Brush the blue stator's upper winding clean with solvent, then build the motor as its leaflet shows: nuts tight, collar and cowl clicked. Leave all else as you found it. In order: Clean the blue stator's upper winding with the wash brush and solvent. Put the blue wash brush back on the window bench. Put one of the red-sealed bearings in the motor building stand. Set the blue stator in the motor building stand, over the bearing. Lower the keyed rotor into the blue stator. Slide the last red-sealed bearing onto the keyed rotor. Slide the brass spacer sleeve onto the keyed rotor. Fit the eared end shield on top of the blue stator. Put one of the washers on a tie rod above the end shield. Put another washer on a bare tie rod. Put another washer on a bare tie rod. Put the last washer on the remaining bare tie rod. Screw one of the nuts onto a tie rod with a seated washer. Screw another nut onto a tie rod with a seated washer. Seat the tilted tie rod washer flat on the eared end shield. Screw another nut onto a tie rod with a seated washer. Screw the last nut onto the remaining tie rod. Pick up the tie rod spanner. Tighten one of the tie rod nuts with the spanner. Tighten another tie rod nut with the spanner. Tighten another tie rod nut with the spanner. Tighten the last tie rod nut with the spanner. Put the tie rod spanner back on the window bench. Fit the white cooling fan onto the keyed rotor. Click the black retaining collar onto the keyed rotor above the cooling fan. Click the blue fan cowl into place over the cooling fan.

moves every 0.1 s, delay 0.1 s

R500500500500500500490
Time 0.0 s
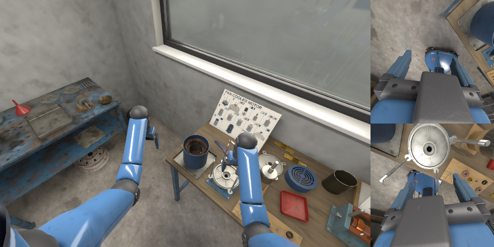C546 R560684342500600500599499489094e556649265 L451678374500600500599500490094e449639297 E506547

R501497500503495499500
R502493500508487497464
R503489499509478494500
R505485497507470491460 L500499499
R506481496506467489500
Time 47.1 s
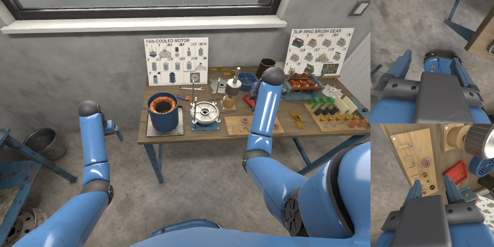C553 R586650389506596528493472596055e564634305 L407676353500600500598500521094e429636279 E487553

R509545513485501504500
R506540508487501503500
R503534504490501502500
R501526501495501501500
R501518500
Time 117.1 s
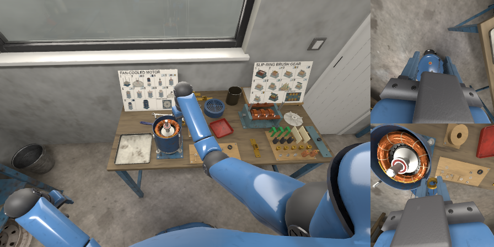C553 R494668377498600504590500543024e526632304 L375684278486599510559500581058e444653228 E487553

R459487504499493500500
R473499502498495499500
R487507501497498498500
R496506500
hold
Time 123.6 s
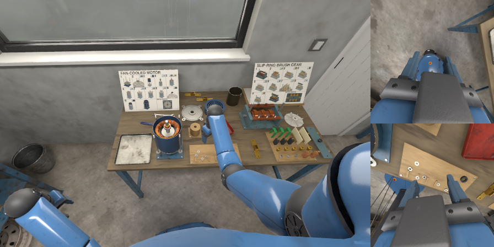C552 R536703374500600500581500559067e545642295 L375684278486598510559500581058e444653229 E487553

B521487516
B524485519
B528483522
B531482524
B533481526
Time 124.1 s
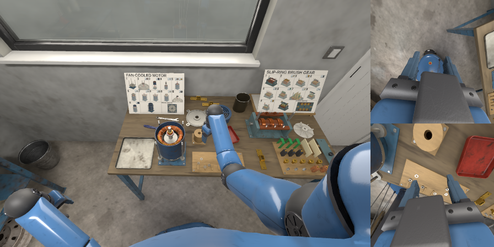C553 R535703374500600499581500559067e544642295 L375684278486598510559500581058e444653228 E487553

B535479527
B536478528
B537478529
B537478529
B537478528
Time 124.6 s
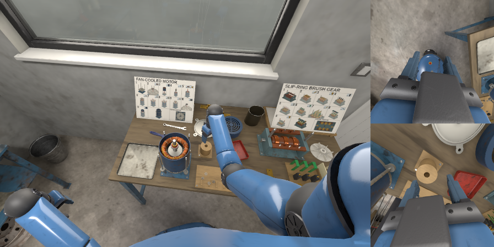C553 R535703374500600499581500559067e544642295 L375684278486599510559500581058e444653228 E487553

B535479527
B533481526
B531482525
B528483522
B525485519
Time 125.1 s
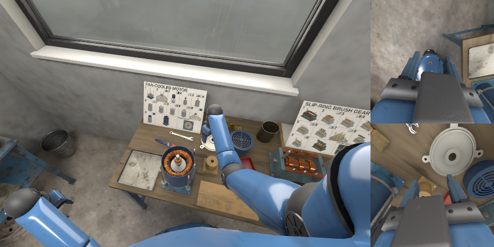C553 R535703374500600499581500559067e544642295 L375684278486599510559501581058e444653228 E487553

B521488516
B516490513
B511492509
B507495506
hold
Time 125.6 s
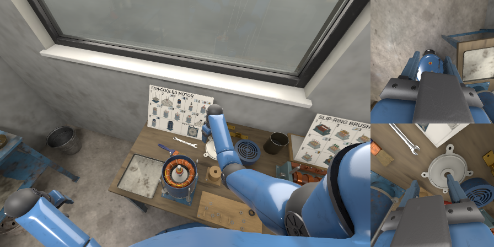C553 R535704374500600499581500559067e544642294 L375684278486599510559501581058e444653227 E487553

R500499498
hold
hold
hold
hold
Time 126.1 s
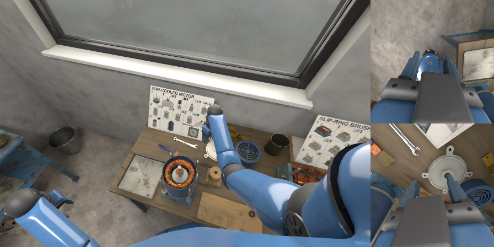C552 R536703374500600499581500559067e545642295 L375684278486599510559500581058e444653229 E487553

R509507499500502500500
R519515497500504500500
R530524496500507500500
R537529496500509500500
R536530495500509500500
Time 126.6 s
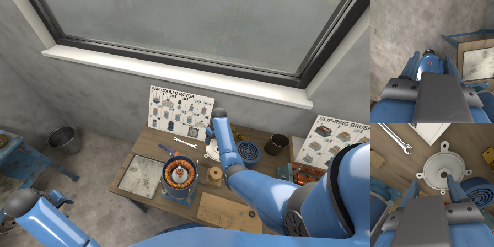C553 R543710373500600499584500554067e548642294 L375684278486599510559500581058e444653228 E487553

R528526497501508500500
R515522499
R504517499
R500509499
hold
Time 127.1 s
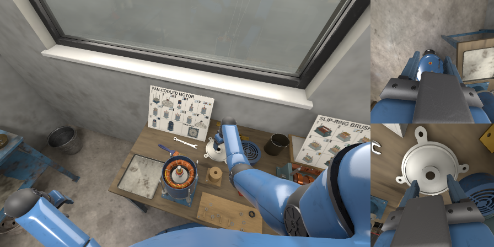C553 R555724371500600499589501545067e551642295 L375683278486599510559500581058e444653228 E487553

R500500500
hold
R500501500
R498507500
R496514500501500500500
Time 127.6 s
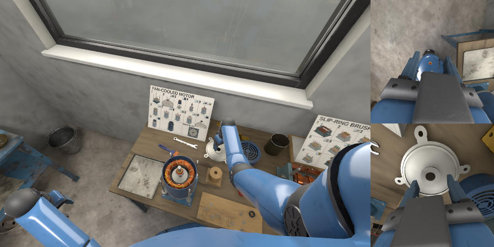C553 R555725371500600500589500545067e552642295 L375684278486599510559500581058e444653228 E487553

R497516499
R498514499500499500500
R499511500
R500507500
hold
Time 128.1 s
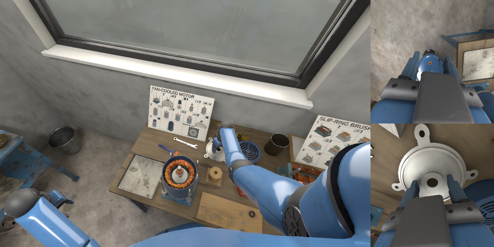C553 R554732371500600500589500546067e551640299 L375684278486599510559500581058e444653228 E487553

R500501500
hold
R500500500500500500460
R500500500500500500460
R500500500500500500460
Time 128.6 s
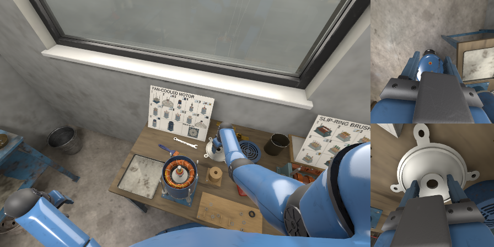C553 R554733371500600500589500546067e551639299 L375684278486599510559500581058e444653228 E487553

hold
R500500500500500500460
R500500500500500500490
R500500500500500500490
R500500500500500500490
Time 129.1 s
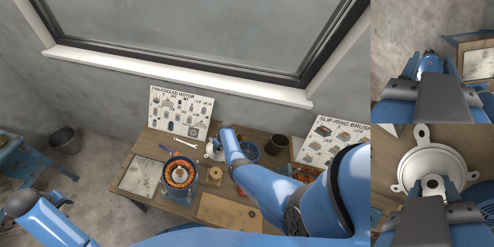C553 R554733371500600500589500546052e551639299 L375684278486599510559500581058e444653228 E487553

hold
hold
hold
hold
R500491499
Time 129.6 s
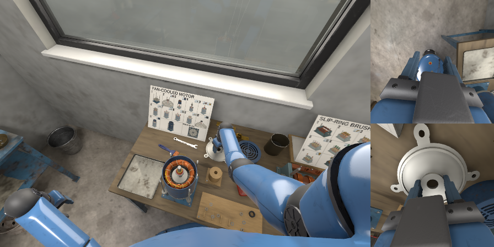C553 R554733371500600500589500546052e551639299 L375684278486599510559500581058e444653228 E487553

R500481497498500500500
R498472488495499501500
R493467481492497501500
R482465485495494500500
R471465496501492500500
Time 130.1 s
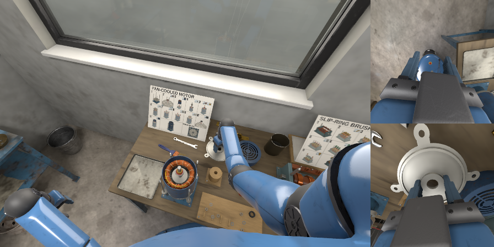C553 R552722366499600493588504547052e551643293 L375683278486599510559501581058e444653228 E487553

R463466504504491500500
R461468508505491500500
R468474508504494500500
R478482505503496501500
R490490503
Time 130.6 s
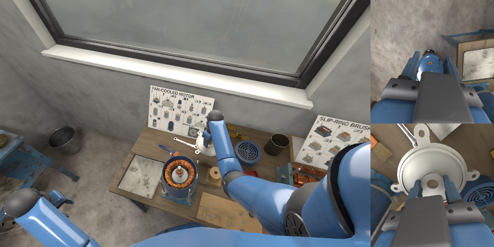C553 R535706368501600499580500560052e545645289 L375684278486599510559500581058e444653228 E487553

hold
R500498500
hold
hold
hold
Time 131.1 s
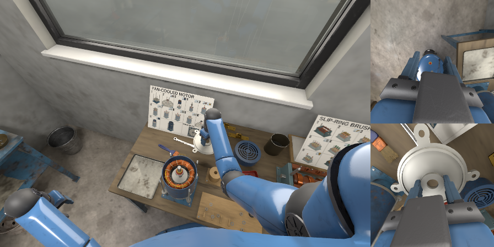C553 R532704369500600500579500561052e544644289 L375683278486599510559500581058e444653228 E487553

R499498499
R499498499
R499498499
hold
hold
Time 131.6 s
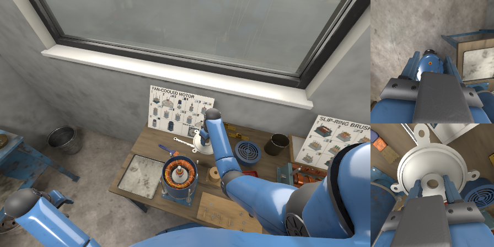C553 R532703368500600500579500561052e544644289 L375684278486599510559500581058e444653228 E487553

B499500499
B493499493
B480498482
B466497469
B455496458
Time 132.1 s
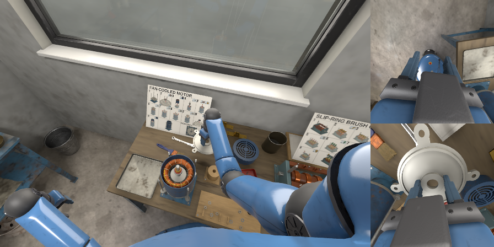C553 R532704367500600499579500561052e545644287 L376684277486599509559501581058e446653226 E487553

B447495449
B442495445
B441496444
B443496446
B450497451
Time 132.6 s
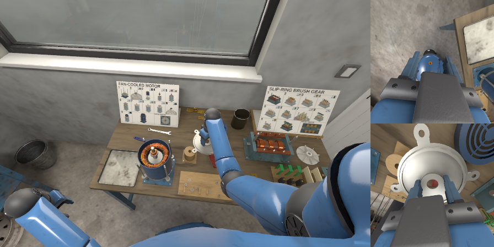C552 R531703369499600500579500561052e542645290 L374683278485598510559501581058e443653229 E487553

B459497460
B471497471
B484498484
hold
hold
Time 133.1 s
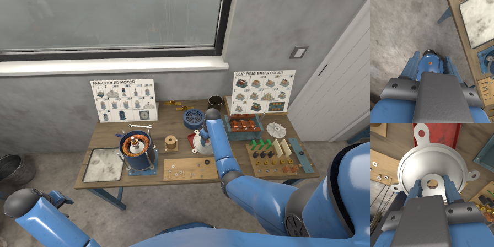C552 R531703369499600501579500561052e543645291 L375683279486598510559500581058e443653230 E487553

hold
hold
hold
hold
hold
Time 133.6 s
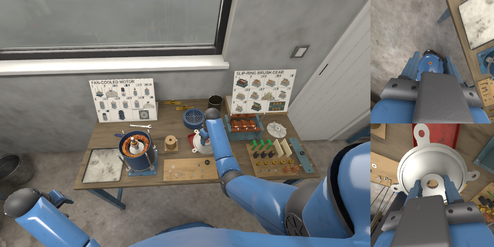C553 R532704368500600500579500561052e544644288 L375684278486599510559501581058e445653227 E487553

hold
hold
hold
R492493499
R483486498501499501500
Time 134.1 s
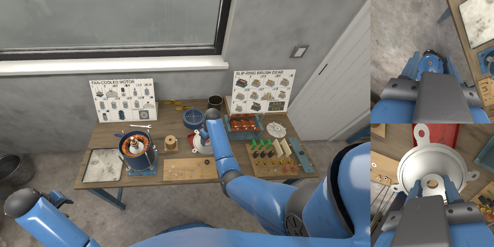C553 R532704368500600500579500561052e544644289 L375684278486599510559500581058e444653228 E487553

R471478497501497501500
R462472497501497501500
R456468498502497502500
R454468498503497502500
R453467498503497502500
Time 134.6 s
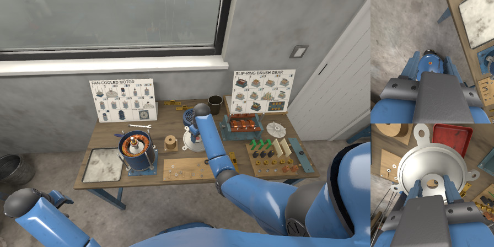C553 R515692368498600502577500564052e538644290 L375684278486598510559500581058e444653228 E487553

R454466497502496502500
R455466496503496502500
R455466495504497502500
R455466495504497503500
R455465495504496503500
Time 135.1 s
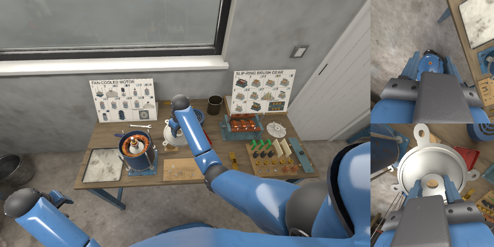C553 R489674366494599508573498569052e528640293 L375684278486599510559501581058e444653228 E487553

R457466495504496502500
R462470495503497502500
R472477496
R482484497501499501500
R491491498
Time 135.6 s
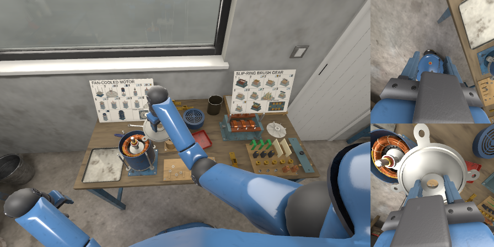C553 R468658364490599514569497573052e517633297 L375684278486599510559500581058e445653228 E487553

hold
hold
hold
hold
hold
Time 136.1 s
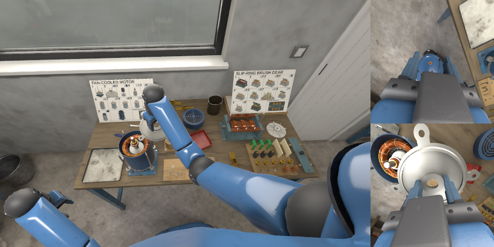C553 R465656363490598514568497573052e515632297 L375684278486599510559500581058e444653228 E487553

hold
R501498499
hold
hold
hold
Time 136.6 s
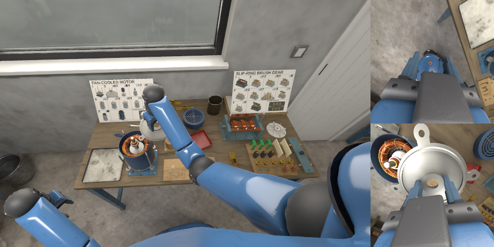C553 R466656363490598514568497573052e515633297 L375684278486599510559500581058e444653228 E487553

R492499497
R483500494499500499500
R473502490497499497500
R465503486495499496500
R458503484494500496500
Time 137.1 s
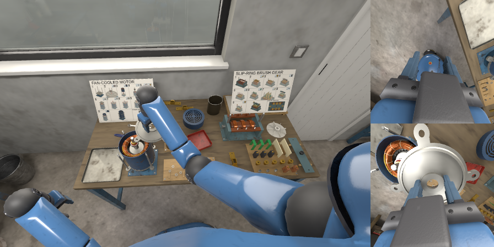C553 R459657361492599512568497573052e511630298 L375683278486599510559500581058e444653228 E487553

R457502483494500496500
R463501484496500497500
R471501487497500498500
R483503491497500498500
R493503495498500499500
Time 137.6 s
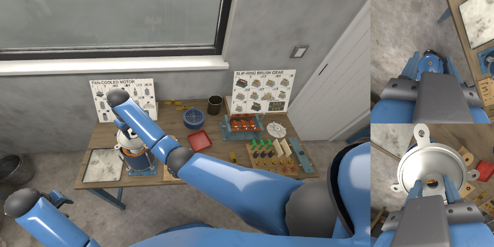C553 R438660353499600502568499574052e497618299 L375684278486599510559500581058e445653228 E487553

R498502498499500500500
hold
hold
hold
hold
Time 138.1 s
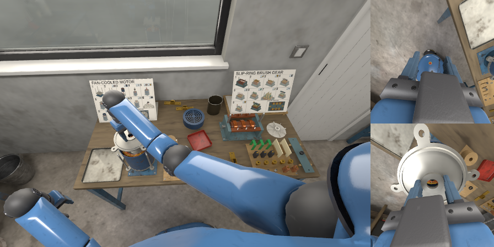C553 R436661352500600500568500574052e495616299 L375684278486599510559500581058e444653228 E487553

R500500499
R500502500
R500503500
R500503500
R500504499
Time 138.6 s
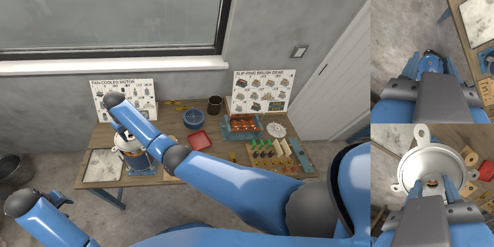C553 R436663352500600500568500574052e495616300 L375684278486599510559500581058e444653228 E487553

R500504499
R500504499
R501504500
R501504500
R501504500
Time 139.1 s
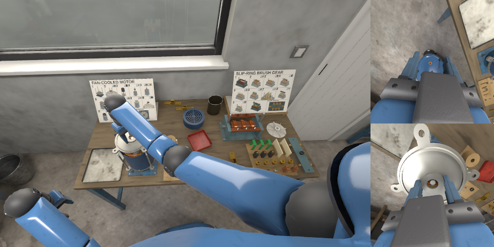C553 R436666352500600500568500574052e495617299 L375684278486599510559500581058e444653228 E487553

R500504499
R500503499
R500503499
R500504499
R501504499
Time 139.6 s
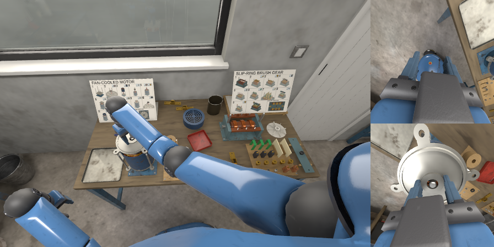C553 R436669352500600500568500574052e495617299 L375684278486599510559500581058e444653228 E487553

R501504500
R500504500
R500503500
R500503499
R500504499
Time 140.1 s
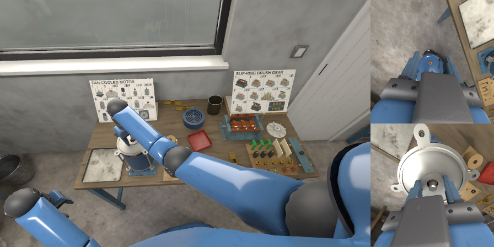C553 R436672352500600500568500574052e496617299 L375684278486599510559500581058e444653228 E487553

R500505500
R500504500
R500503500
R501504500500500500512
R501504500
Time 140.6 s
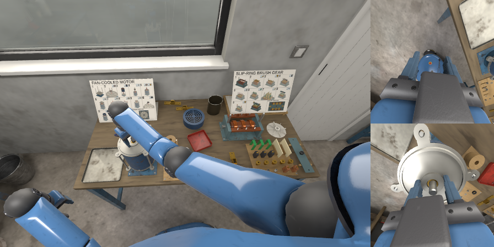C553 R436675352500600500568500574052e496617299 L375684278486599510559500581058e444653228 E487553

hold
hold
hold
hold
hold
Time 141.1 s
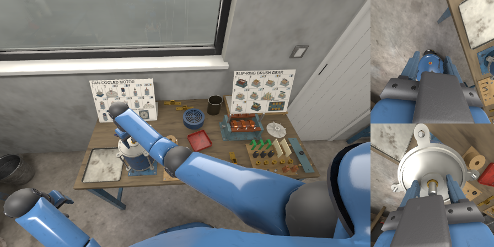C553 R436676352500600500568500574064e496617299 L375684278486599510559500581058e444653228 E487553

hold
R500492499
R500484499
R504485496501501501500
R511489490502502503493
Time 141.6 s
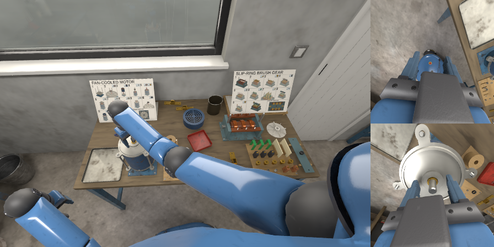C553 R436673352500600500568500574064e496618299 L375684278486599510559500581058e444653228 E487553

R521493482503504504500
R529495475504506505486
R537499469504508505500
R544504466503510505480
R547515468500512502500
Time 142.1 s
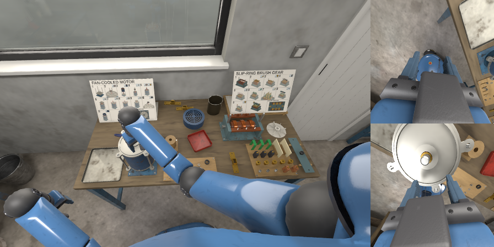C553 R448669341492599507574501567064e510636287 L375684278486599510559500581058e444653228 E487553

R547527473497514498473
R541540485494516495500
R534550498492518494493
R527554510493519494500
R522554518496520496500
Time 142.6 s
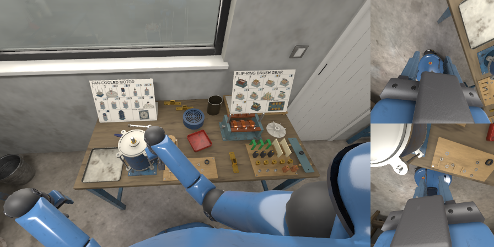C552 R471686331497600503590501544030e527647274 L375683278486598510559500581058e444653229 E487553

R519553524499521499500
R516551526501521501500
R512547521502516501500
R507541514501510500500
R503532507500505500500
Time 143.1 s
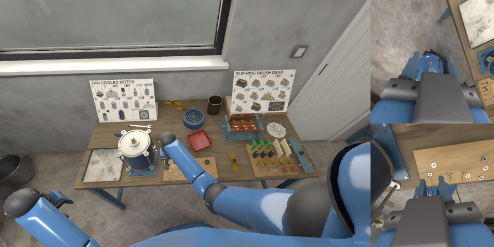C553 R481715342500600500600500508030e529646279 L375684278486599510559500581058e444653228 E487553

R500522503
R500511500
R500503500
hold
hold
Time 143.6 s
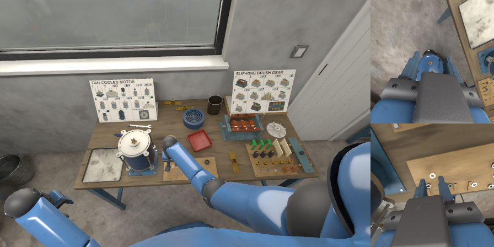C553 R482726344500600499600500504030e527645282 L375684278486599510559500581058e444653228 E487553

R500505500
R500511500
R500514501
R501514501
R501512500
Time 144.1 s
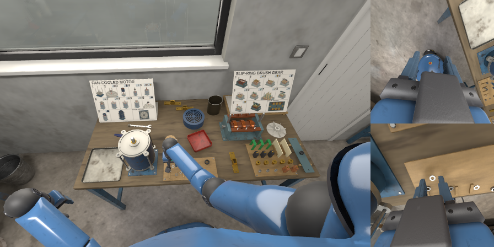C553 R482730344500600500600500504030e526644284 L375684278486599510559500581058e444653228 E487553

R500510500
R500507500
R500505499
hold
R500503499500500500482
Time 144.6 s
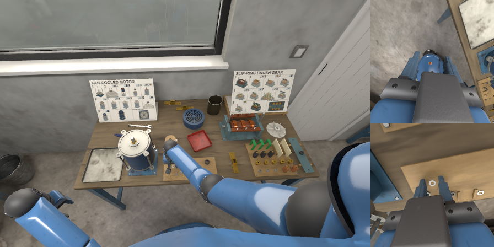C552 R482735344500600500600500504030e525642286 L375684278486598510559500581058e444653229 E487553

hold
hold
R501503499
hold
hold
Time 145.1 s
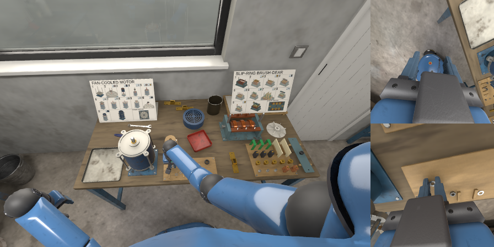C552 R482735344500600500600500504015e524642286 L375684278486598510559500581058e444653229 E487553

R501493499500500500497
R500480498500499500500
R498462498500495501500
R496450497501491501500
R493444495502486501500
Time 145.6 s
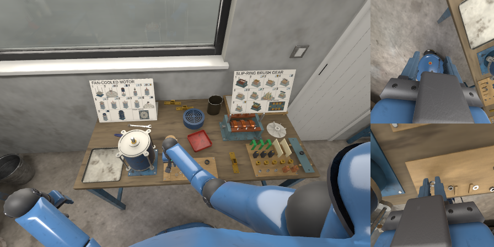C553 R482726343500600500600500507014e528645281 L375684278486599510559500581058e444653228 E487553

R491441493503482501500
R489440493503482502500
R488440494504483502500
R485441495504483502500
R479444495504483502500
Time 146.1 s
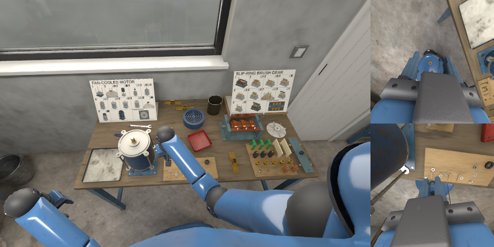C553 R477694341495600506593502536014e530647276 L375684278486599510559500581058e444653228 E487553

R468451494504481502500
R459461493503479501500
R458476493499481497500
R463491494495484494500
R478503496494490493500
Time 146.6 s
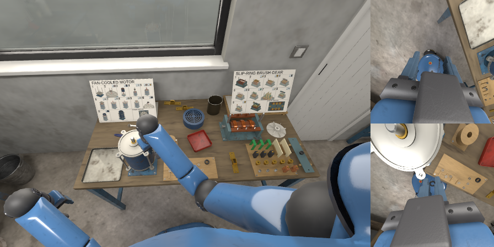C553 R459671338492599509575500567014e518642282 L375683278486598510559500581058e444653229 E487553

R492509498494496494500
R499507499496498496500
hold
hold
hold
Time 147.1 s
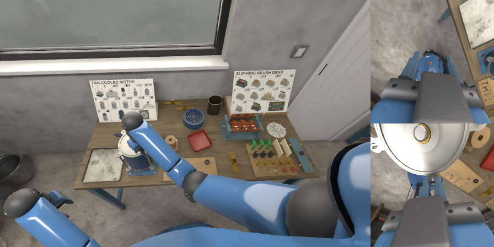C553 R453673336501600500567500574014e510636286 L375684278486599510559500581058e444653228 E487553

hold
R500501500500501501500
hold
R501502500
R501503500
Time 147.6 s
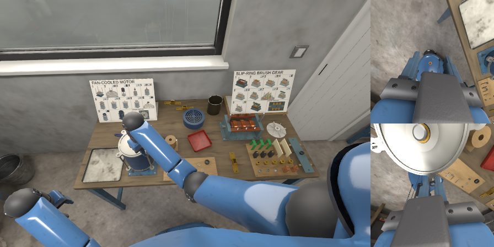C553 R453673336500600500568500573014e511637286 L375684278486599510559500581058e445653228 E487553

R501504500
R500504500
R499504500
R499505500
R500505500
